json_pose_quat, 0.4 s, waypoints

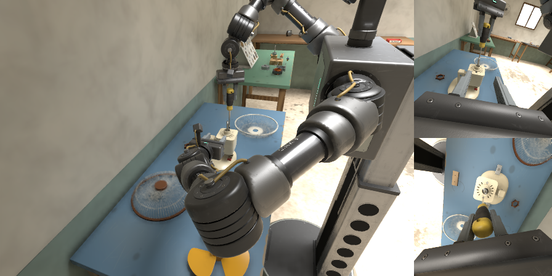R 458 -96 332, -1 0 -100, 87 49 0, 33. L 440 140 271, 0 -98 -18, -100 0 0, 50. Base. Camera 206 800 728, 32 -78 -55, -93 -36 -3
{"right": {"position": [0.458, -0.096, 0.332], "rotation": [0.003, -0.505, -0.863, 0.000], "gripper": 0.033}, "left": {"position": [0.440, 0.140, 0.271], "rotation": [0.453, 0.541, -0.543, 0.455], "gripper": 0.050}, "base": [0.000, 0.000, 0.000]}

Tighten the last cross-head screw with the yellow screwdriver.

{"right": {"position": [0.457, -0.096, 0.325], "rotation": [0.001, -0.542, -0.840, 0.001], "gripper": 0.020}}
